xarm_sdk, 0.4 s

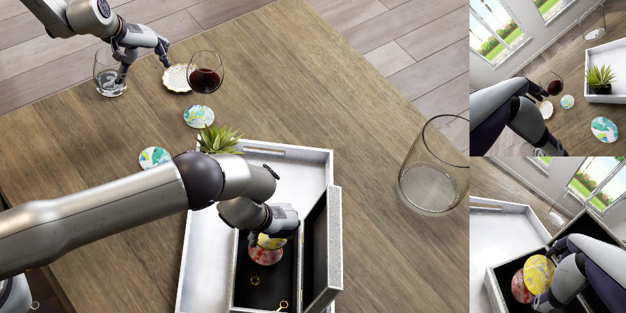R 622 -400 107, 2 0 -100, 93 -37 2, 45, tips 16 2 137, 27 97 138, 6 31 80, -11 28 70. L 656 76 262, 0 0 -100, -98 21 0, 106, tips 16 12 136, 28 -115 137, 5 -116 138, -18 -116 134. Camera -165 -805 1557, 49 34 -80, 67 -73 10
right.set_servo_cartesian([622.3, -399.5, 107.1, 179.1, -0.2, 68.3])
right.set_gripper_position(366)
right.move_thumb(16.1, 2.3, 136.8)
right.move_index(26.7, 97.5, 138.4)
right.move_middle(5.5, 31.1, 79.8)
right.move_ring(-11.0, 28.0, 70.5)
left.set_servo_cartesian([655.8, 75.8, 261.7, 179.9, 0.0, -101.8])
left.set_gripper_position(850)
left.move_thumb(16.5, 12.1, 135.8)
left.move_index(28.4, -114.9, 137.3)
left.move_middle(5.5, -115.6, 137.8)
left.move_ring(-17.6, -116.0, 133.8)

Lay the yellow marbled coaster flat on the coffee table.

right.set_servo_cartesian([622.0, -399.3, 120.4, 179.3, -0.3, 68.3])
right.set_gripper_position(245)
right.move_thumb(17.2, 15.3, 137.9)
right.move_index(25.8, 83.9, 138.2)
right.move_middle(5.5, 31.1, 79.4)
right.move_ring(-10.9, 27.8, 70.6)
left.set_servo_cartesian([655.8, 75.8, 261.8, 179.9, 0.0, -101.8])
